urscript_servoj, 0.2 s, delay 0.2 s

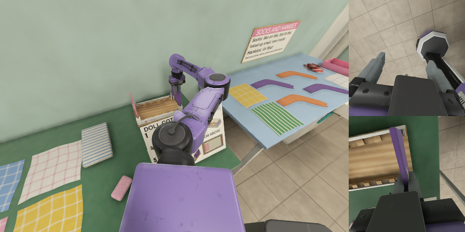R joints 86 126 84 71 -55 -100 39, 88 -787 148, 0 0 -100, -89 -45 0, 12. L joints 92 113 121 124 -1 -159 85, 270 472 351, 0 0 -100, 0 -100 0, 94. Torso joints 754. Base. Head -86 48. Camera 55 -77 688, 5 -67 -74, -100 -7 0
servoj([1.5090, 2.1976, 1.4735, 1.2393, -0.9549, -1.7394, 0.6763]) # right
rq_move(224) # right
servoj([1.6065, 1.9747, 2.1044, 2.1702, -0.0190, -2.7795, 1.4917]) # left
rq_move(0) # left
set_torso([0.754])
set_base([0.000, 0.000, 0.0000])
set_head([-1.5007, 0.8378])

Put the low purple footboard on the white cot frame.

servoj([1.5140, 2.1966, 1.4608, 1.2384, -0.9611, -1.7259, 0.6701]) # right
rq_move(255) # right
servoj([1.6055, 1.9739, 2.1055, 2.1701, -0.0186, -2.7796, 1.4925]) # left
